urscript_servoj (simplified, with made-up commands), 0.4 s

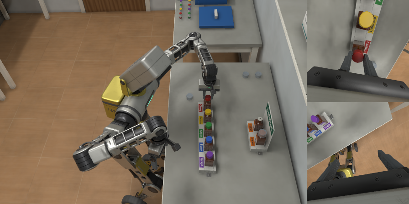R joints 1 122 35 117 -44 101 -138, 281 -290 326, 0 0 -100, 0 -100 0, 110. L joints 94 67 -86 126 -84 96 165, 346 251 129, 0 0 -100, -96 -26 0, 31. Torso joints 392. Base. Camera 588 -893 1469, -30 58 -76, 92 37 -8
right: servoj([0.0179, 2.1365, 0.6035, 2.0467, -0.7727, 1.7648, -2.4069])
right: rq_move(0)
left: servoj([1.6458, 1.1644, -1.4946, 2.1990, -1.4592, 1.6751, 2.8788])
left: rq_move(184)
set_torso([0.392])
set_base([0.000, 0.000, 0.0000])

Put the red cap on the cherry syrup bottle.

right: servoj([0.0170, 2.1373, 0.6036, 2.0462, -0.7728, 1.7642, -2.4073])
left: servoj([1.6234, 1.1678, -1.5054, 2.2032, -1.4851, 1.6544, 2.8769])
left: rq_move(207)
